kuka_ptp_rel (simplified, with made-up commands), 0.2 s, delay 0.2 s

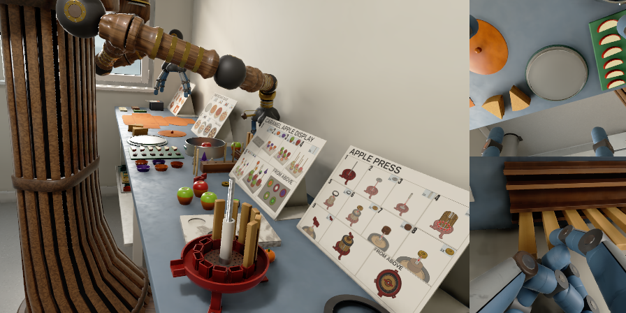R joints -7 74 -87 63 74 -74 4, 701 285 123, 7 19 -98, 40 89 21, 0, tips 0 34 120, 17 -1 181, -1 20 182, 18 0 148. L joints -49 -66 103 139 83 -116 138, 216 601 286, 0 0 -100, 71 -71 0, 195, tips 0 110 179, 110 0 179, 0 -110 179, -110 0 179. Torso joints 447. Base. Camera 495 -1229 479, 5 96 -28, 100 -2 9

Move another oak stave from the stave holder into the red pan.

R: PTP_REL {A1 0.02, A2 0.45, A3 -0.18, A4 0.23, A5 0.41, A6 -0.11, A7 0.23}
R: SET_index({index_x 2.9, index_y -1.6, index_z 1.1})
R: SET_middle({middle_x -2.3, middle_y 1.4, middle_z 0.6})
